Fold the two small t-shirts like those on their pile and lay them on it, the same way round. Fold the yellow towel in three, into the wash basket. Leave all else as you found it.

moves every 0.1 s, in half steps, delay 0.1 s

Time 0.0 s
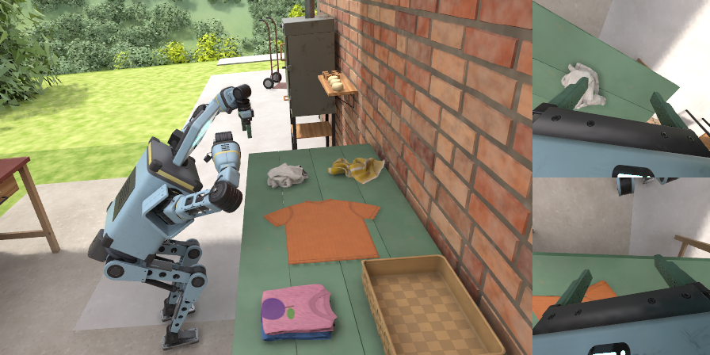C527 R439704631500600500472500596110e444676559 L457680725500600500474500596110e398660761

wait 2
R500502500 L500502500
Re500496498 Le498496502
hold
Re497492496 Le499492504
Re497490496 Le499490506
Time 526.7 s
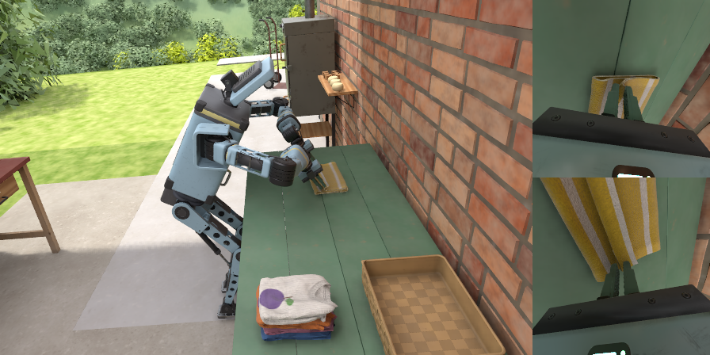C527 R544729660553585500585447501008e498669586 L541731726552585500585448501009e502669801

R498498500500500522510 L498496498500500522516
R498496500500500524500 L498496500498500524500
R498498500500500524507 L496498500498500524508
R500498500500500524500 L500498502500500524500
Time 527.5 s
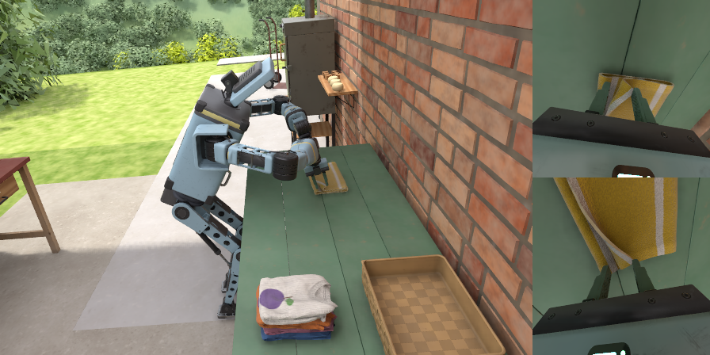C527 R543729660522598500598478501038e501665590 L540730725521598500598479501038e504666798

R482500504500500524500 L482500496500500524500
R476502504500500524500 L476500494500500524500
R474500504500500522503 L474500494500500522503
R470500504498500514500 L470502494500500516500e502496496
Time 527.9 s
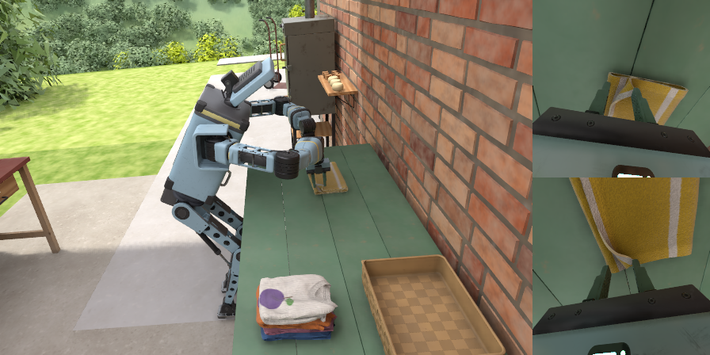C527 R540728661503600500600497501038e503665593 L537730725503600500600497501038e505666796

R468500504498500508500 L468500496500500508503
R466500504 L466498496
R466500504500502502500 L466500496500500502500
R470500504500502502500 L472500496500500504500
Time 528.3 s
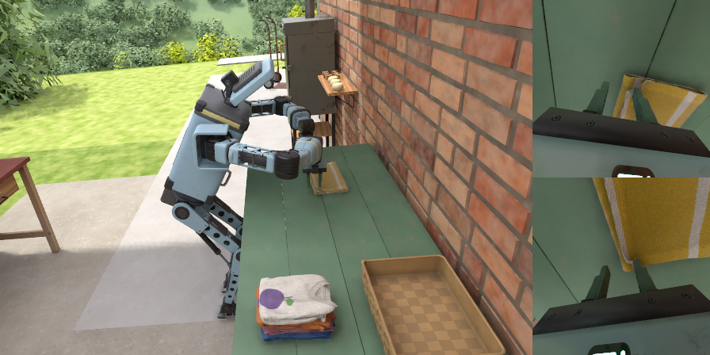C527 R533728662496600499600504502041e503665593 L530730724495600500600505501042e505666796

R476498504500500504503 L476498496
R486496504500500500500 L484496496500500500500
R494492506e502488502 L494492494500500496500
R500484508500500494500 L502484492500500494500
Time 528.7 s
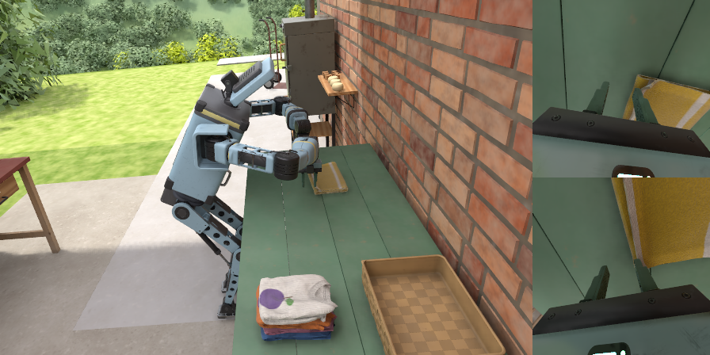C527 R528728662495600499600505501044e502665592 L525729723494600500600506501042e505666796

R504476510500500492500 L504476490500500492500
R506476508502500494500 L506476492500500494500
R506480506502500496500 L506480494500500496500
R504490502500500496500
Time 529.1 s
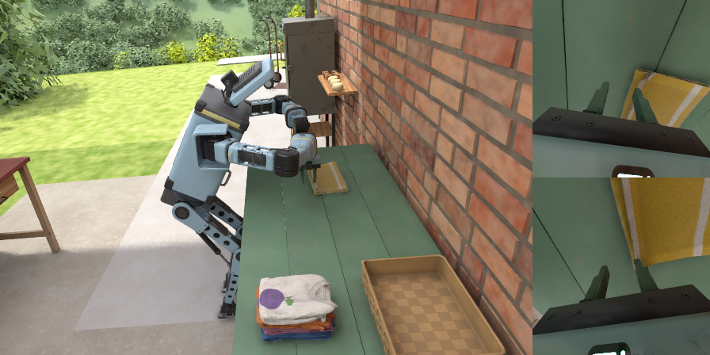C527 R528724664499600500600501501044e503662592 L525725721499600500600501501042e505664796

hold
L500500500
hold
L502500500500500498503
R508500502500498500500 L508500498500498496500
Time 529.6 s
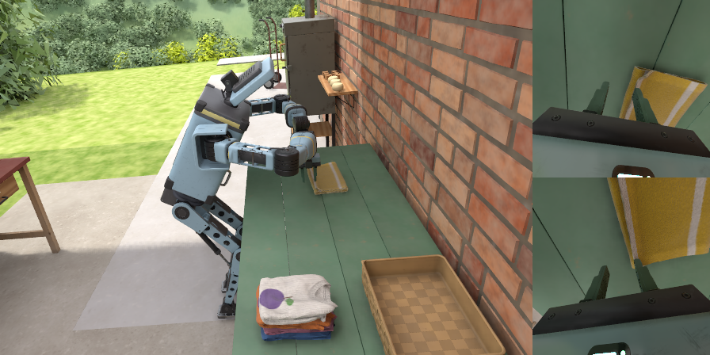C527 R529722665501600500600499501044e503661592 L526724721500600500600500501042e506663795

R518502504500496496504 L516500496500498496503
R526504508500496492500 L526502494500496492500
R530506510500496490506 L530506494500496488503
R530508508500496490500 L526508494500496488500
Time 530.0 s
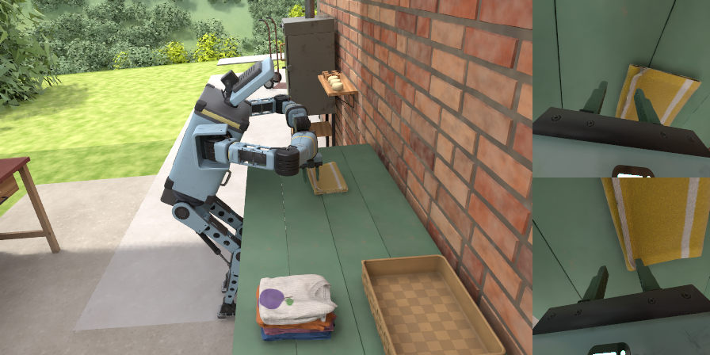C527 R531723665503600500600497502048e503662593 L528724720502600500600498502048e506663794

R524512508500496490500 L522510494500496490500
R516514506500496492500 L516512494500496492500
R512516504 L512516496500496494500
R508522504500498498500 L508524498
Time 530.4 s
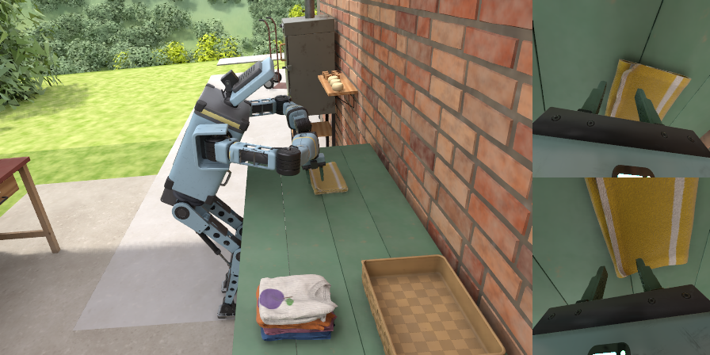C527 R537725667511599500599489506052e504663595 L534726718511599500599489505051e507664793

R504530504500500498503 L506530498500500498503
R502528502 L502526498e502506494
R502520500 L500520500
R500510500 L500510500
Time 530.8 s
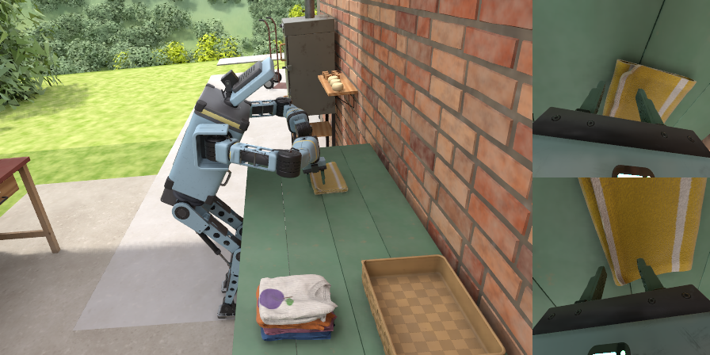C527 R538731668512599500599488506055e505666596 L535731718513599500599487506054e507666792

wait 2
L500500500
hold
R500504500 L500504500
R500508500 L500508500
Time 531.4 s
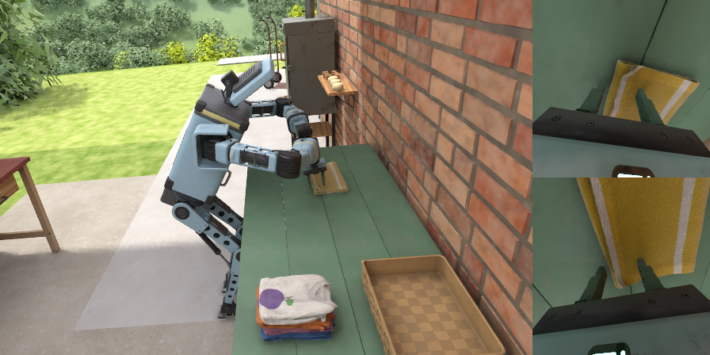C527 R538732668512599500599488506055e505666597 L535733718513599500599487506054e507667792

R500508500 L500508500
R500508500 L500508500
R500508500 L500508500
R500508500 L500508500
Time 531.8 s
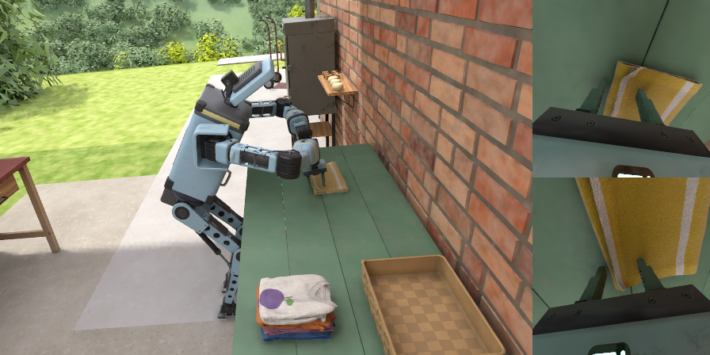C527 R538734668512599500599488506055e505667597 L535734718513599500599487506054e507668792

R500508500 L500506500
R500508500 L500508500
R500508500 L500508500
R500508500 L500508500
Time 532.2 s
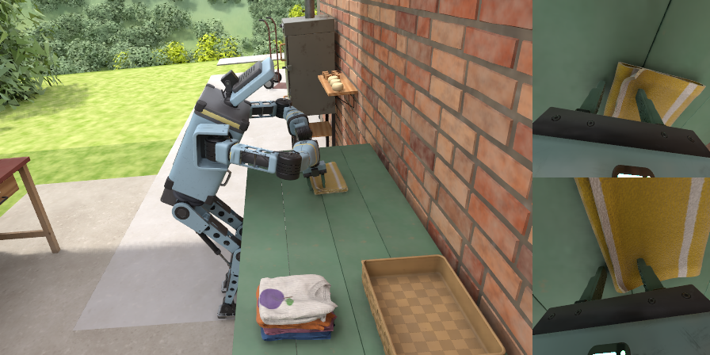C527 R538735668512599500599488506055e505668597 L535736718513599500599487506054e507669791

R500508500 L500510500
hold
hold
R500506500500500502495 L500508500500500502495
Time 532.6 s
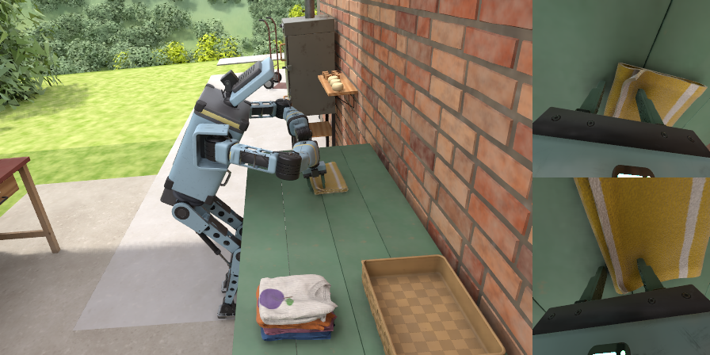C527 R538736668513599500599487506055e505669597 L535737718513599500599487506054e507669791

R502508500 L502508500
R502508500500498502494 L502506500500500502495
R502508500 L502506500
R502508500500500502492 L502508500500500502490
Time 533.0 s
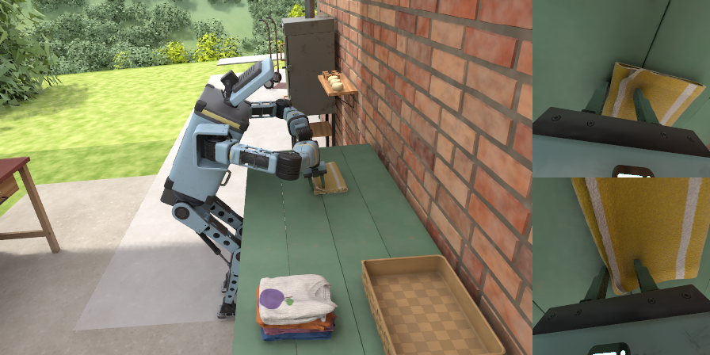C527 R539736668513599500599487506044e505669597 L536737718513599500599487506045e507669791

R502508500 L504508500
R502510498498500504497 L502508500500500502497
hold
R502508500500500502494 L502508502500500502496
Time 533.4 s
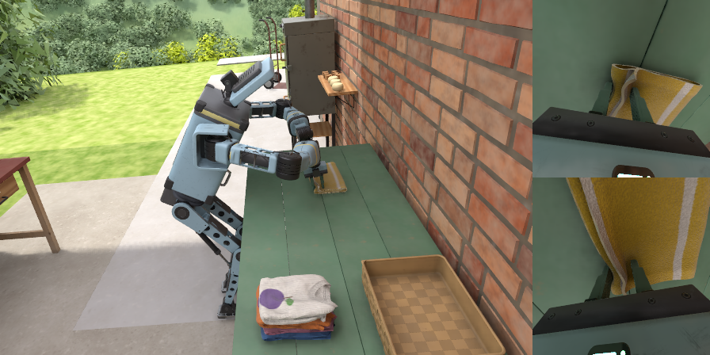C527 R540736668513599500599487506033e505669597 L537737718514599500599486507032e507669791

R504510500500500502500 L504508502
R502510498500500504495 L504508502500500502494
R504508498
R502510498498500502494 L502510500500500504495
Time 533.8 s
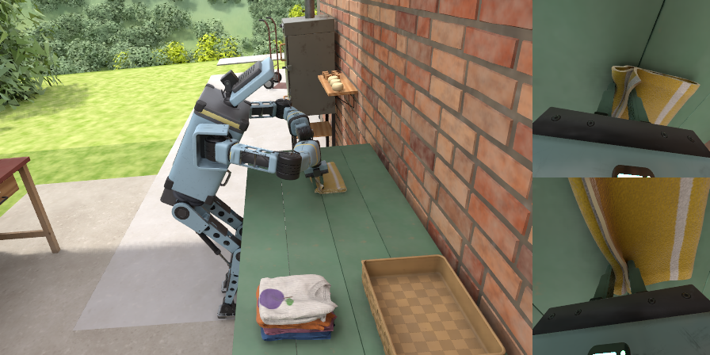C527 R541736668513599501599487506023e505669598 L537737718514599500599486507022e507669791

R504510500 L504508502
R502508500500500502493 L504508502500500502494
R504508500
R504510498500500504492 L504508500500500502493
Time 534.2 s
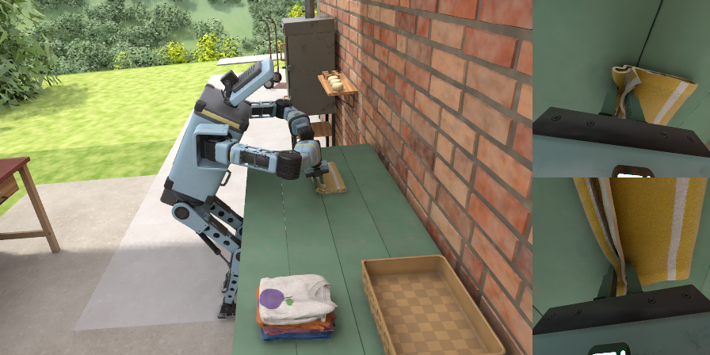C527 R541735668513599500599487506016e505668598 L538736718513599500599487507015e507669791

R504510498498500502492
R504510498498500502500 L506508502
R506510498 L506508502
R506508498500500502493 L506510502502500502494
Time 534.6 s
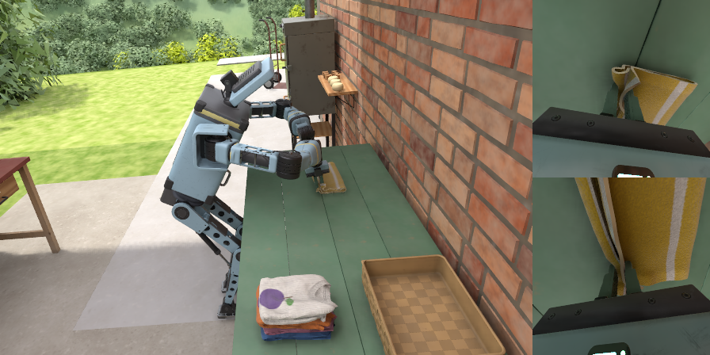C527 R542735668512599500599488506014e505668598 L539736718513599500599487507012e507669791

R506508500 L506508502
R508510498500500500494 L506508502500500500494
R506510498500500500494 L506508502500500500494
R504510498498500500494 L504508502500500500495
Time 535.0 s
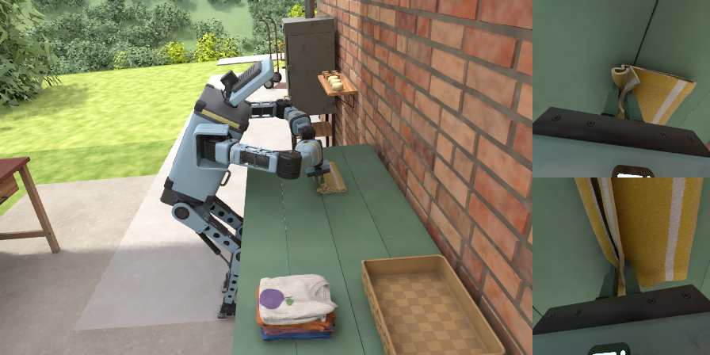C527 R543735668512599501599488507012e505668599 L539736718513599500599487506010e507669790

hold
R502508498
L502510502
hold
hold
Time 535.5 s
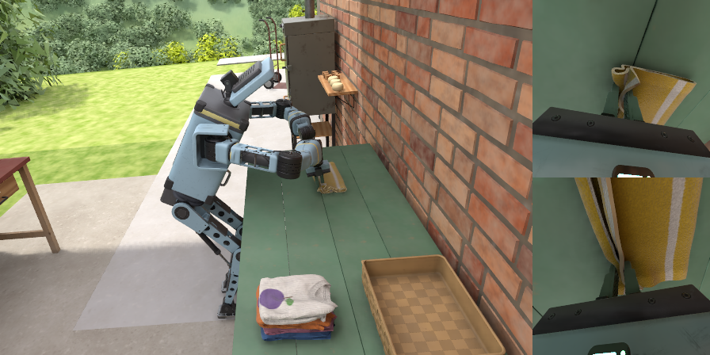C527 R543735668512599500599488507012e505668599 L539736718513599500599487506010e507669790

R504494498 L504490502
R506476498500502500500 L506472502
R510460498500502498500 L510454502500500498500
R512446500500500496500 L514440500
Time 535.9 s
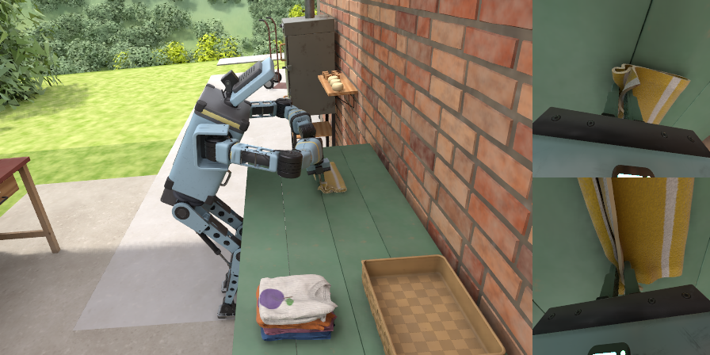C527 R544732668512599500599488506011e506667598 L540732718513599500599487506010e507668791

R516440500500500494500 L518434500500500496500
R520442500500502492500 L524438500500500494500
R528444502500502492500 L530442500502500492500
R534444502500500492500 L534444502502500490500e504464492
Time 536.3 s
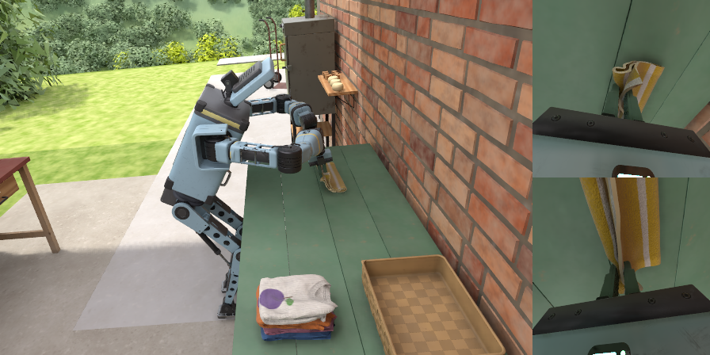C527 R548719668517599500598483505011e506661598 L545719718516599500598484506010e508662791

R538446502498500492500 L538446502500500490500e502466496
R538446502500502490500 L540446504500500490500e500470498
R538444504500502490500 L540446504500502490500e500472496
R536444504500502490500 L540444502500502490500
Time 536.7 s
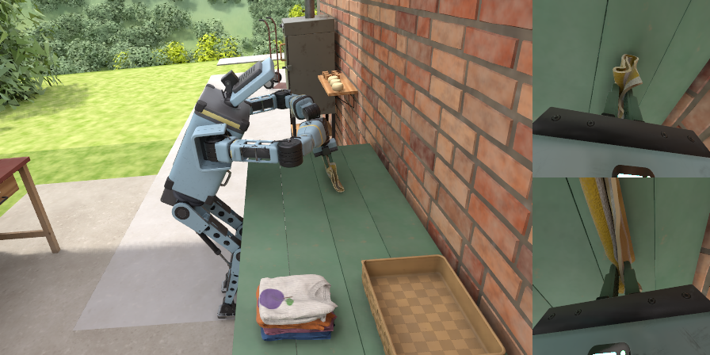C527 R556707669523597500597477504011e507656600 L553707719523597500597477505010e508655789

R536446504500502490500 L540446504502502490500
R536446504500502490500 L540444506502502490500
R534444506502502490500 L536444506500502490500
R528444506502502490500 L532444506500502488500
